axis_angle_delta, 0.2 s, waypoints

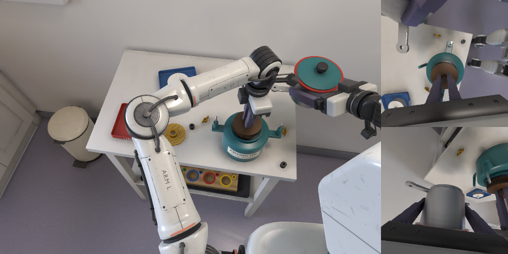R 585 -50 233, 73 38 -57, -46 89 1, 114. L 492 129 162, 0 0 -100, -97 -26 0, 17. Base. Camera 49 233 890, 48 9 -87, 10 -99 -5

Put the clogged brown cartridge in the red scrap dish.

right position: -0.1 0.0 0.1; rotation: -0.90 0.01 -0.44 0.2; gripper: 10.4
left position: 4.8 5.7 3.9; rotation: -0.62 -0.78 0.06 0.1; gripper: 0.0
base: 0.0 0.0 0.0
